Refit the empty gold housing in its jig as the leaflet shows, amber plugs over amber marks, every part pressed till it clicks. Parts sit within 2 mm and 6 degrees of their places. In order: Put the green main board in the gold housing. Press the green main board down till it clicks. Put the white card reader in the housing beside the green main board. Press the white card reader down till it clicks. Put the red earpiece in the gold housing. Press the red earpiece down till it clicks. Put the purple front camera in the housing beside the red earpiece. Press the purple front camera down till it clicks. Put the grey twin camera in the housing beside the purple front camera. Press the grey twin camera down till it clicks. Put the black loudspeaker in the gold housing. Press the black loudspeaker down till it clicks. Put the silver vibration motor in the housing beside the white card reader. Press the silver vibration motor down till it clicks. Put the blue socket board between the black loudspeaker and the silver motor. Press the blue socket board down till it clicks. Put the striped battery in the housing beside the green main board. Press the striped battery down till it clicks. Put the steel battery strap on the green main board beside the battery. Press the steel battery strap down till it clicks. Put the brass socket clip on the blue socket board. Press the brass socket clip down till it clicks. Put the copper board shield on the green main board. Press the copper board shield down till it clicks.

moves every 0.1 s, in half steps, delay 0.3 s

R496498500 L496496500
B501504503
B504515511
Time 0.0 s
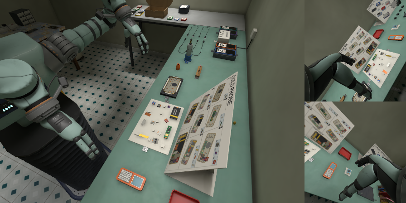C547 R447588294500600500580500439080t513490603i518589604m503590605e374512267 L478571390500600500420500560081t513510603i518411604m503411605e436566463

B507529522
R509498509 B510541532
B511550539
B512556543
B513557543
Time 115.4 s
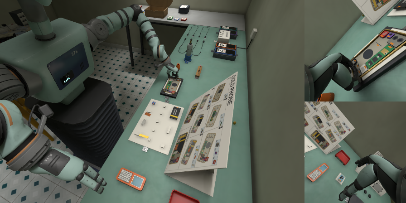C547 R455588273500600500592500461080t513490603i518589604m503590605e362543261 L529652440500600500404501527000t514467589i516458590m506464558e470570499

hold
hold
L497496501
hold
L498496499
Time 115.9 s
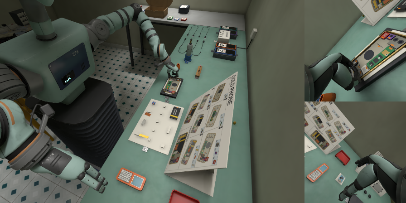C547 R455588274500600500592500461080t513490603i518589604m503590605e362543261 L528650440500600500404500527000t514467590i516458591m506464558e470569500

L494492493t501501500i500498500m500500501
L486486482500502500500t500508501i498490501m500500502
L471478454500504500500t500513502i498485501m499499503
L455470427500504500500t499512500i498486500m499499503
L445474410500504500500t500507500m500500502
L441484404500506500500t500503499m500500502e542540465
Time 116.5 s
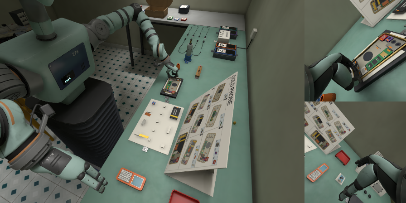C547 R455588274500600500592500461080t513490603i518589604m503590605e362543261 L526649437500600500404500528000t514470590i515452592m506464559e471569499

L439492403500506500500i500499500e547550456
L439496403500506500500m500500501
L444496407500506500500
L448496413500506500500
L452498426499506502500
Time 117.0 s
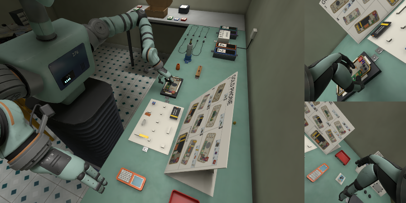C547 R455588274500600500592500461080t513490603i518589604m503590605e362543261 L511644411500600500406500533015t514480590i514441591m505463562e482581489

L459498439499506502500
L471498454498504499500
L480498469498504499500
L489498485
L493498495
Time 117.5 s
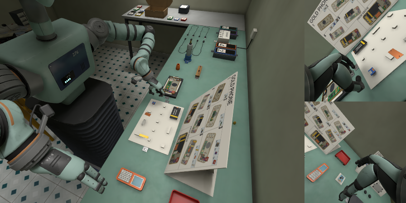C547 R455588273500600500592500461080t513490603i518589604m503590605e362543261 L499644390500600500407500538015t514480590i514441591m505463562e490594472

hold
hold
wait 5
L501508503
L501518503
L499526502500498500500
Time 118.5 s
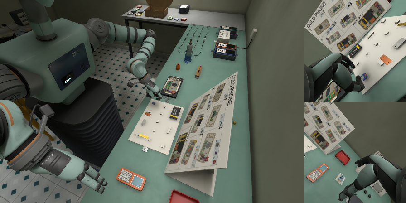C547 R455588273500600500592500461080t513490603i518589604m503590605e362543261 L496644387500600500408500539015t514480590i514441591m505463562e491596470

L499528502
L499524502
L497518503
L497510501e501500498
L499504502
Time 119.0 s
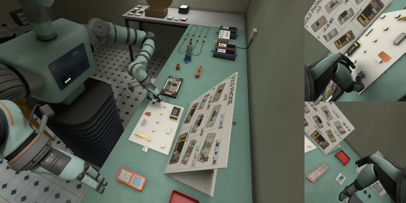C547 R455588273500600500592500461080t513490603i518589604m503590605e362543261 L497651387500600500408500538015t514480590i514441591m505463562e489600470

L499500502
hold
hold
Lt500498500i500503500
Lt501495500i501505500
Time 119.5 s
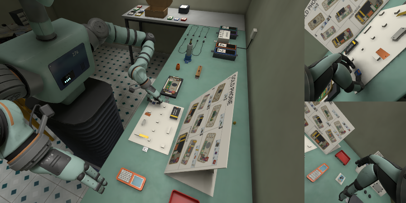C547 R455588273500600500592500461080t513490603i518589604m503590605e362543261 L497653387500600500408500538015t514480590i514441591m505463562e489600470

hold
Li500505500
Lt500498500i500505500
Li501505500
Lt500498500i501505500
Lt500497500i501505500
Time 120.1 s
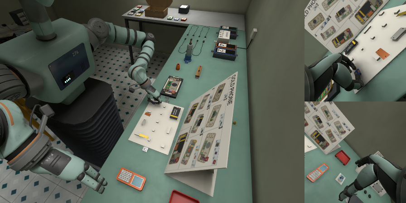C547 R455588273500600500592500461080t513490603i518589604m503590605e362543261 L497653387500600500408500538007t515475590i515447592m505463562e489600470

Lt500500499i500501499
Lt500498498i500503497m500500498
Lm500500497
L499492502t501495498i501504498
L499482502i501505498m500500497
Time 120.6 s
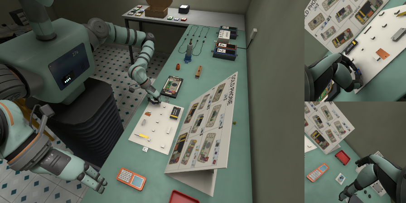C547 R455588273500600500592500461080t513490603i518589604m503590605e362543261 L497653387500600500408500538006t515475590i515450591m505463562e489600470

L503468508t501494498i501506498m500500497
L512460520
L530466544
L548478570t500493497i501506497m500500497
L559488587
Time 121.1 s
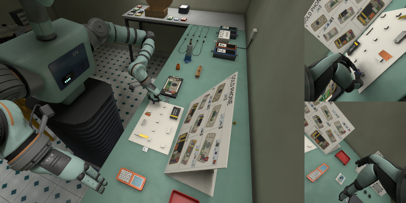C547 R455588273500600500592500461080t513490603i518589604m503590605e362543261 L498648389500600500408500538005t515475591i515451592m505463557e489596472

L565494594
L566496594m500499498
L565498592
L563498587
L558498583
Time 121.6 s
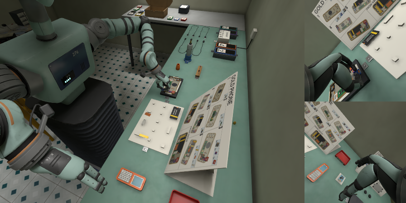C547 R455588274500600500592500461080t513490603i518589604m503590605e362543261 L515645412500600500408500539006t515475591i515451592m505463554e479579492

L549498573
L539502560
L528508543
L521514529
L511510517
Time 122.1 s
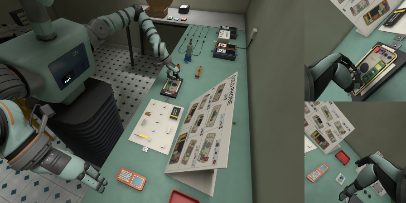C547 R455588274500600500592500461080t513490603i518589604m503590605e362543261 L530646433500600500408500539006t515475591i515451592m505462553e472569498

L503504508
L499500502
hold
hold
hold
